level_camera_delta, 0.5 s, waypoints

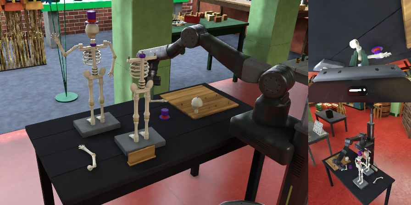R -2 745 1584, -1 85 -53, 100 -4 -8, 9. Base. Camera 814, 1 44 90, 100 -3 0

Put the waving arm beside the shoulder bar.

R580360386481543469491 B500500500
